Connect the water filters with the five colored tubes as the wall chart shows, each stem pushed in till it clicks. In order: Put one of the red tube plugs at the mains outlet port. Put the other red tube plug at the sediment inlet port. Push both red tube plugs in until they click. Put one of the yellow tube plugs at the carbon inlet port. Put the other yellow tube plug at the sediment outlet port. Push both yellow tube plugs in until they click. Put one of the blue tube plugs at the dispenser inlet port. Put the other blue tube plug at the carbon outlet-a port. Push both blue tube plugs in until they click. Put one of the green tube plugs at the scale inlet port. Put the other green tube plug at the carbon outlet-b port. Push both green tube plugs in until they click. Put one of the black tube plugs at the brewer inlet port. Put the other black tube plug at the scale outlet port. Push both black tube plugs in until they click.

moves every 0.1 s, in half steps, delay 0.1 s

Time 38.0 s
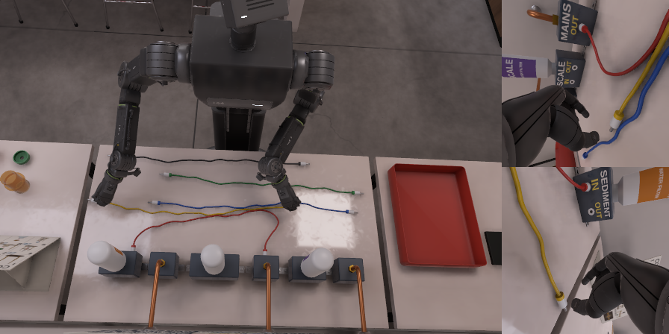C567 R379832352438579503495500400016t513520604i513559605m505537562r492534555l482533550e413764440 L561832353561579506490500600015t512480604i513441605m505463562r492467556l482467550e568776437

R480512503499504499500 L501520501
R459528505500508497500 L503540503499498501500
R448548505501510499500 L503556503
R451558505500510500500 L501558501
R467554502 L500550500
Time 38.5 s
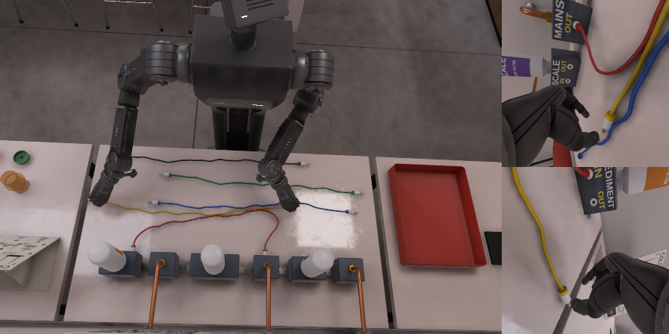C567 R372838352439579506491500400016t513520604i513559605m505537562r492534555l482533550e413767436 L561839353561579506489501599015t512480604i513441605m505463562r492467556l482467550e567777435

R484540502 L501536501
R497522500
L501508501
hold
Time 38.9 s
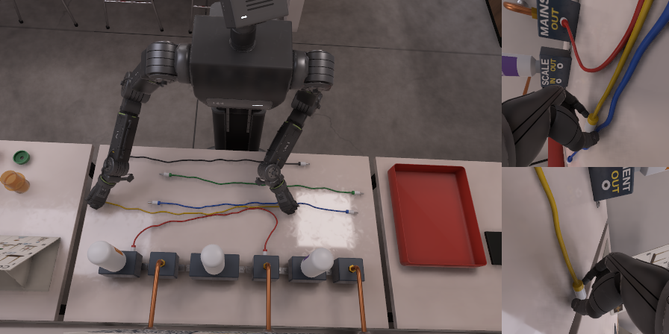C567 R369844352439579506489499401016t512519604i513559605m505537562r492534555l482533550e415769433 L561844353561579506489501599015t512480604i513441605m505463562r492467556l482467550e566778434

Lt501500501
hold
R501500501t501502501i500497500 L503500500t501499501i500503500
R501498501t500504500i500495500 L503498500t501495500i500505500
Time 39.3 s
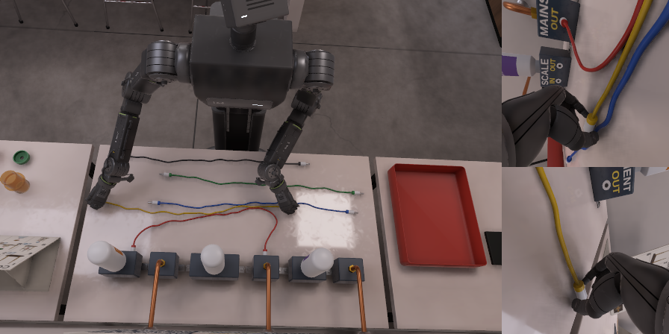C567 R369845352439579506489499401016t512520604i512559605m505537562r492534555l482533550e415769433 L561844353561579506489501599015t512480605i513441605m505463562r492467556l482467550e566778434

R501494504i500495500 L503496500i500505500
Rt501506500i501494500 Lt501494500i500505500
Ri501495500 Lt500495500i500505500
Rt500504500i500494500 Lt500495500i500502500
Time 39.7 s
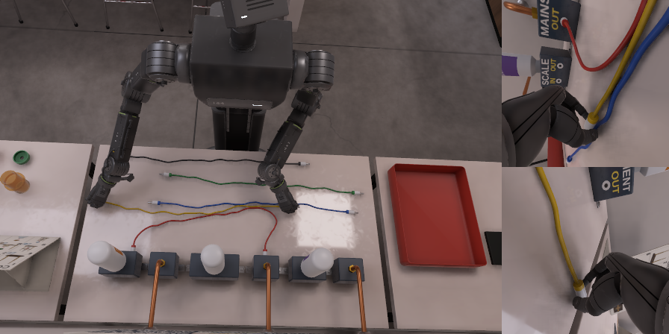C567 R369844353439579507489500401008t512525604i513553606m505537562r492534555l482533550e415769434 L561844353561579506489500599008t512475605i513447606m505463562r492467556l482467550e566778434

Ri500498500 Lt500494500i500500499
Rt501504498i501495498 Lt500493499
Rt501509497i501491496m500500497r500500498l500500498 Lt500492499
Ri501491497 Lt500492499
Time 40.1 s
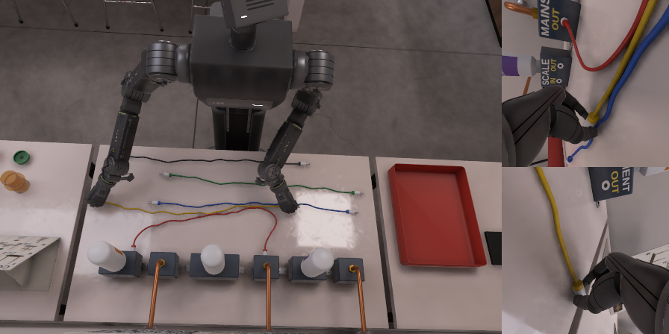C567 R369844353439579507489499401006t513526604i513551605m505537562r492534555l482533550e415769434 L561844353561579506489501599005t512472605i513445605m505463562r492467556l482467550e566778434

Rt501509498r500500498 Lt500492499i500501500
Rm500500497r500500498l500500498 Lt500492499i500501500
Rr500500498 Lt500492499
Rm500500497r500500498l501500498 Lt501491497i501507498
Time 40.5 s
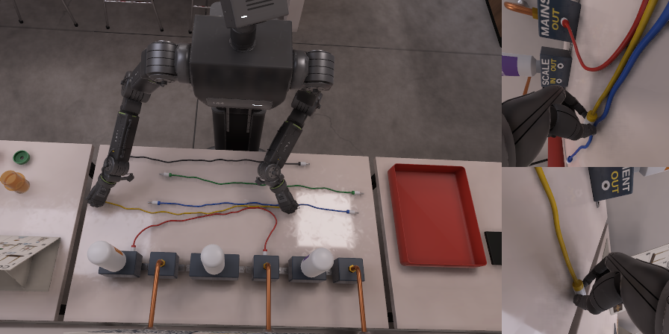C567 R369844353439579507489499401005t513526604i513550605m506537558r492534552l482533547e415769434 L561844353561579506489501599003t512469606i512443606m505463562r492467556l482467550e566778434

Lt502487495i502513497m500500497r500500498l500500498
Rm500500497r500500498l500500498 Lt502486495
Lr500500497
Lt502487496m500500497l501500498
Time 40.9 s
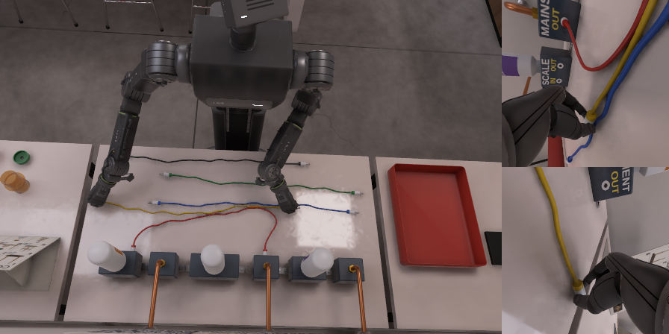C567 R369844353439579507489499401005t513526604i513550605m506537555r492534550l482533545e415769434 L561844353561579506489501599002t512468605i512444606m505463560r492467554l482467548e566778434

Rm500501498r500501498l500501498 Lr500500498
Lm500500497r500500498l501500498
Lm500500497r500500498l500500498
hold
Rr500501499l500501499 Lm500500498r500500498l500500498
Lm500500498
L501498501t501493497i501509498m500500501r500499500l501500500
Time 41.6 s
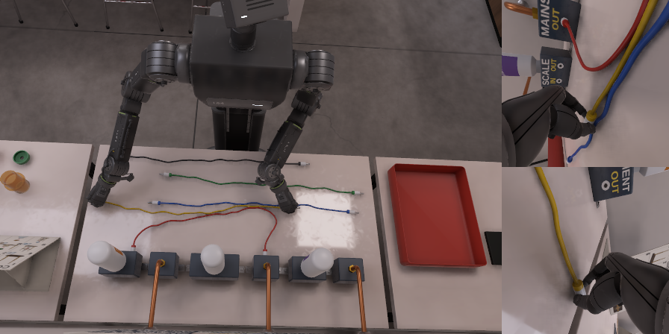C567 R369844353439579507489499401005t513526604i513550605m506538553r492536547l482535542e415769434 L561844353561579506489501599002t512468605i512444606m506463554r492467549l482467544e566778434

Lt501504499i501502499m500502503r500500502l500501502
L503496500t501512499i500498499m500500505r500500504l500500504
L503494500t501512500i500497500m500500504l500500503
L501486501t501510499m500500503l500500502
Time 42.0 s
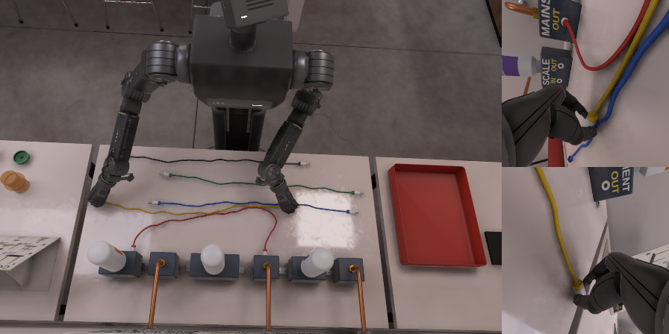C567 R369844353439579507489499401005t513526604i513550605m506538553r492536547l482535542e415769434 L561843353561579506489500599011t513477605i513442605m506464558r492467553l482467548e566778434

L500478500t500504500m500500502r500500502l500500502
L500462500m500500502
L503448500t500499500
L501448501m500500502r499499501l500500501
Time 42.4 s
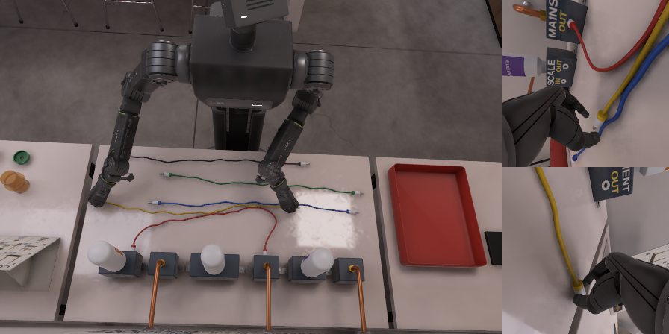C567 R369844353439579507489499401005t513526604i513550605m506538553r492536547l482535542e415769434 L561837353561579506489500599016t513481605i513441606m506464561r492467555l482467549e567777436

L503460500
L503476500
hold
hold
